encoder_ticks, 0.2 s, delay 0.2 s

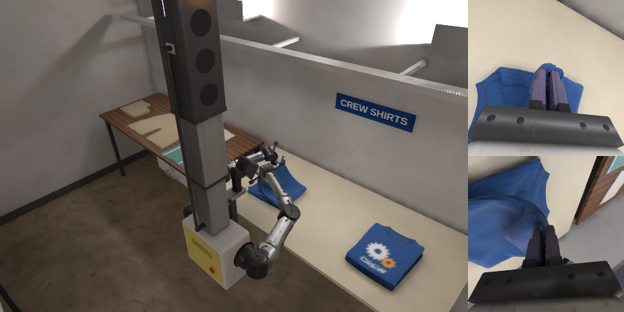R joints 85 -12 -68 60 69 -67 66, 594 254 183, 31 58 -76, -16 81 56, 5. L joints 92 29 -81 56 66 -56 -137, 809 269 185, 72 -3 -69, 13 -98 18, 7. Torso joints 189. Base. Camera -678 -962 1529, 55 63 -55, 72 -69 -7
3014,1912,1273,2736,2830,1291,2796,5,3089,2380,1121,2682,2795,1406,486,7,189,0,0,2048

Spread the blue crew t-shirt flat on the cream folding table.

2956,1854,1265,2653,2812,1366,2756,4,3036,2397,1144,2627,2850,1433,391,5,189,0,0,2048
